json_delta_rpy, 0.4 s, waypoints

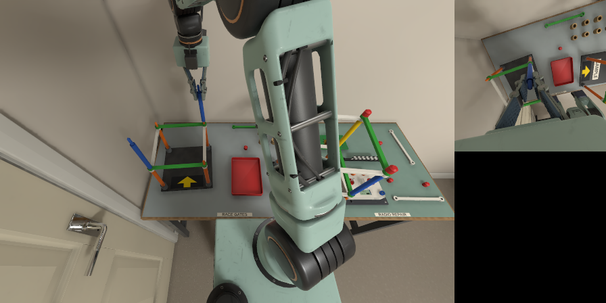R 518 234 364, 0 0 -100, 0 -100 0, 14. Base. Head 0 57. Camera -10 135 808, 54 0 -84, 0 -100 0

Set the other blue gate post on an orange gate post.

{"arm": {"position": {"x": 0.1, "y": 0.0, "z": -10.5}, "grip": 0.06}, "base": {"forward": 0.0, "left": 0.1, "turn_left": 0.0}, "head": {"pan": -0.1, "tilt": -0.1}}
